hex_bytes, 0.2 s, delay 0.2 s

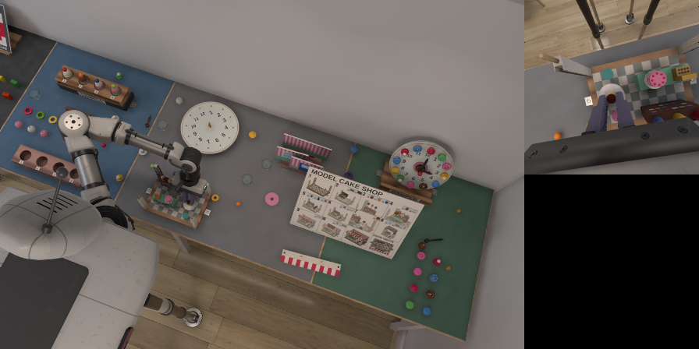R -210 1560 485, -11 94 -32, -94 1 35, 15. Base. Camera 1643, 3 94 35, 100 -3 0

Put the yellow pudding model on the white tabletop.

7E4806834800800800E2A800800800
